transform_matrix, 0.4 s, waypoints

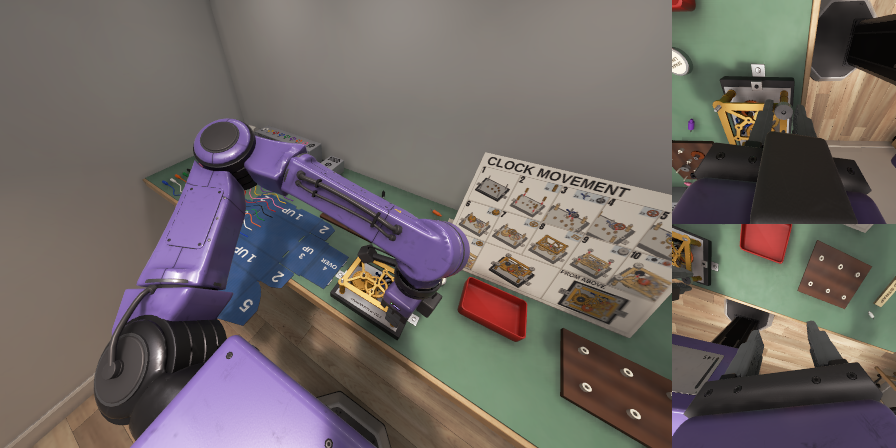R 370 -247 315, 0 0 -100, 46 -89 0, 62. L 339 33 89, 0 0 -100, -98 21 0, 31. Base. Head 32 46. Camera 118 42 538, 58 37 -72, 53 -85 0
right matrix: 0.887 0.461 0.003 0.370 0.461 -0.887 0.001 -0.247 0.003 0.001 -1.000 0.315; gripper: 0.062
left matrix: -0.212 -0.977 0.000 0.339 -0.977 0.212 0.000 0.033 0.000 0.000 -1.000 0.089; gripper: 0.031
base: 0.000 0.000 0.000
head: 0.561 0.811

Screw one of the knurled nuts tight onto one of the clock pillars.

left matrix: 0.444 -0.896 -0.001 0.340 -0.896 -0.444 0.000 0.033 0.000 0.001 -1.000 0.090
